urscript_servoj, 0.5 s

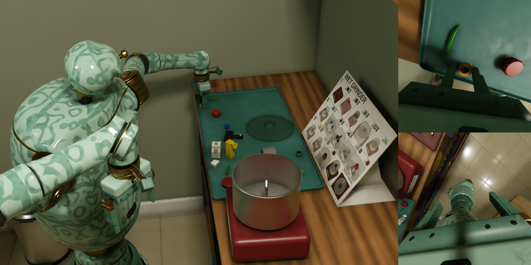R joints 162 55 -121 132 163 -105 116, 311 -229 328, 1 0 -100, -29 -96 0, 110. L joints 120 121 -119 71 111 -93 16, 120 743 16, 0 -1 -100, 57 -82 1, 37. Torso joints 318. Base. Camera 767 -914 1091, -31 76 -57, 94 34 -6
servoj([2.8230, 0.9603, -2.1181, 2.2991, 2.8513, -1.8403, 2.0257]) # right
rq_move(0) # right
servoj([2.1016, 2.1088, -2.0795, 1.2314, 1.9307, -1.6217, 0.2770]) # left
rq_move(170) # left
set_torso([0.318])
set_base([0.000, 0.000, 0.0000])

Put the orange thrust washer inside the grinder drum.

servoj([2.8233, 0.9619, -2.1187, 2.2994, 2.8511, -1.8412, 2.0254]) # right
servoj([2.0151, 2.1165, -1.9646, 1.3185, 1.9748, -1.6964, 0.3371]) # left
rq_move(205) # left
set_base([0.000, 0.000, 0.0003])
